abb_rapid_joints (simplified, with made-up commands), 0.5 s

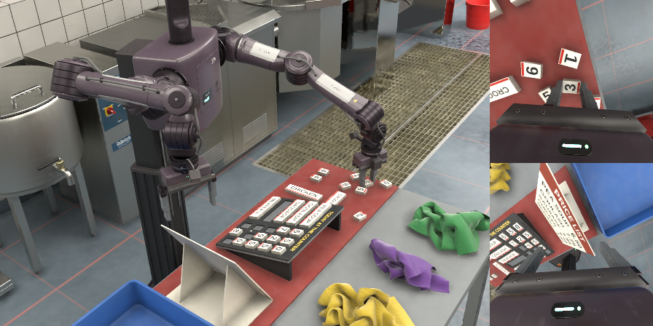R joints 31 127 -30 117 -81 31 -37, 289 -501 318, 0 0 -100, -68 -73 0, 110. L joints 81 0 -123 26 -69 23 -100, 625 160 27, -5 5 -100, 68 73 1, 33. Torso joints 782. Base. Camera 852 -1497 1145, -32 78 -53, 94 35 -6
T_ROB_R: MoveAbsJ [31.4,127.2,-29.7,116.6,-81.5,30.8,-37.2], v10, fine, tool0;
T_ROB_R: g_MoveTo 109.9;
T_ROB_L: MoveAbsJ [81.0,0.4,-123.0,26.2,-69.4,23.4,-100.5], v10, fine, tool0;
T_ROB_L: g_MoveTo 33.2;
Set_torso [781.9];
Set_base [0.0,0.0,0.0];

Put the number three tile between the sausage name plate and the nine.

T_ROB_R: MoveAbsJ [31.5,127.2,-29.8,116.7,-81.4,30.8,-37.2], v10, fine, tool0;
T_ROB_L: MoveAbsJ [84.8,5.3,-117.8,35.2,-72.1,19.0,-97.1], v80, fine, tool0;
T_ROB_L: g_MoveTo 24.1;
Set_base [0.0,-0.2,0.0];
